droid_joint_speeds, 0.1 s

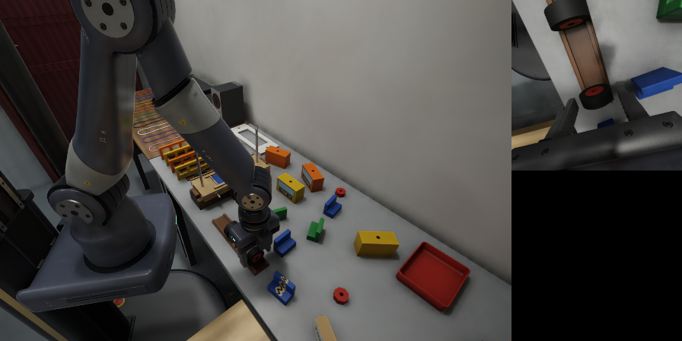R joints 11 35 114 1 32 -130, 386 -63 43, 0 1 -100, 89 46 0, 62. Torso joints 457. Base. Camera 337 -426 594, 12 78 -62, 99 -16 -2

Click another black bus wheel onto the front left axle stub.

[-0.01, 0.03, 0.00, 0.00, -0.03, 0.01, 0.43, 0.000, 0.000, 0.000, 0.00]
